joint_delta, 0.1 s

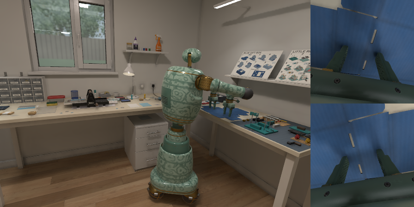R joints 86 33 -95 100 106 -93 102, 474 -126 17, 1 5 -100, -10 -99 -5, 60. L joints 85 28 -92 92 108 -95 87, 498 104 18, -1 -6 -100, -10 -99 6, 60. Torso joints 302. Base. Camera -794 -1231 501, 40 88 -26, 91 -40 4

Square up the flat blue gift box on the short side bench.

R494463515426509500421499 L499513501490498507515501 B500500500
